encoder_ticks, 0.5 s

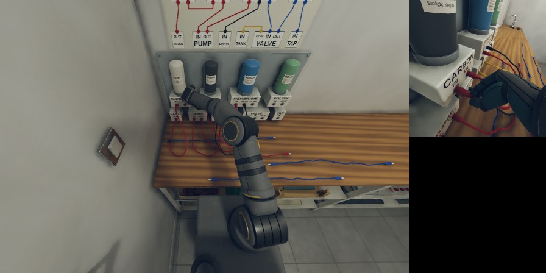R joints -8 55 34 59 111 -76 -28, 640 148 998, 52 15 -84, 0 -99 -17, 2, tips 11 31 104, 19 45 105, 5 46 105. Torso joints 573. Base. Head 0 52. Camera 8 158 1538, 62 0 -79, 0 -100 0
1955,2671,2432,2714,3314,1188,1726,2,11,31,104,19,45,105,5,46,105,573,0,0,2048,2047,2641

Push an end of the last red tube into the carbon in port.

1978,2612,2444,2787,3322,1195,1745,26,13,20,105,20,59,106,5,58,106,573,1,0,2048,2047,2641
